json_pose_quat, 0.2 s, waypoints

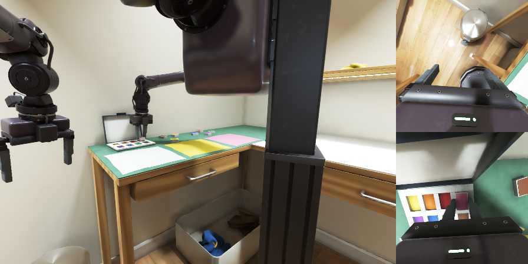R 614 -250 837, 16 -6 -99, -35 -94 0, 29. L 434 280 872, 18 0 -98, 0 -100 0, 110. Base. Camera -93 490 1031, 43 -89 -17, -90 -44 0
{"right": {"position": [0.614, -0.250, 0.837], "rotation": [0.016, 0.980, -0.179, 0.084], "gripper": 0.029}, "left": {"position": [0.434, 0.280, 0.872], "rotation": [0.000, -0.996, 0.001, -0.088], "gripper": 0.110}, "base": [0.000, 0.000, 0.000]}

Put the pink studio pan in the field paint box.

{"right": {"position": [0.614, -0.249, 0.835], "gripper": 0.023}}
